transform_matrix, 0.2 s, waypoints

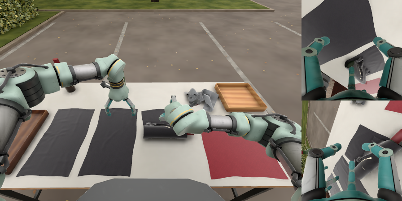R 536 -96 974, 74 0 -67, -67 0 -74, 60, tips 0 -38 147, 33 19 147, -33 19 147. L 579 143 941, 0 0 -100, 100 0 0, 118, tips 0 67 147, 58 -33 147, -58 -34 147. Base. Head 0 45. Camera 109 0 1471, 70 0 -71, 0 -100 0
right matrix: -0.001 -0.674 0.738 0.536 -1.000 -0.001 -0.002 -0.096 0.002 -0.738 -0.674 0.974; gripper: 0.060; thumb: 0.000 -0.038 0.147; index: 0.033 0.019 0.147; middle: -0.033 0.019 0.147
left matrix: -0.001 1.000 -0.002 0.579 1.000 0.001 -0.002 0.143 -0.002 -0.002 -1.000 0.941; gripper: 0.118; thumb: 0.000 0.067 0.147; index: 0.058 -0.033 0.147; middle: -0.058 -0.034 0.147
base: 0.000 0.000 0.000
head: 0.002 0.784

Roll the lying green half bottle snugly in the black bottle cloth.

right matrix: 0.000 -0.551 0.835 0.526 -1.000 -0.001 -0.001 -0.078 0.001 -0.835 -0.551 0.972; gripper: 0.059
left matrix: -0.002 1.000 -0.003 0.580 1.000 0.002 -0.001 0.161 -0.001 -0.003 -1.000 0.926; index: 0.058 -0.034 0.147
head: 0.003 0.784
